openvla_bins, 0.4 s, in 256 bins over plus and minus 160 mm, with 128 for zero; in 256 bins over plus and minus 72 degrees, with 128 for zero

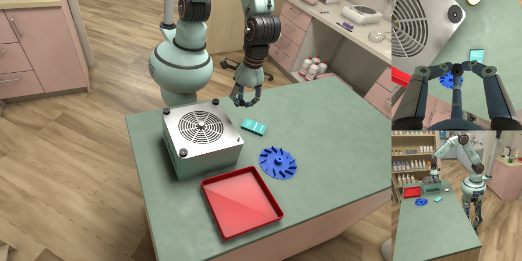R 160 -100 813, -7 68 73, 86 -33 40, 19, tips 0 -17 146, 16 9 146, -15 10 146. Base. Camera 1560, 7 -67 -74

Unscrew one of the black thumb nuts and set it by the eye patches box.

136 93 198 123 177 181 8 128 128 128 128 128 128 129 127 127 128 128 128
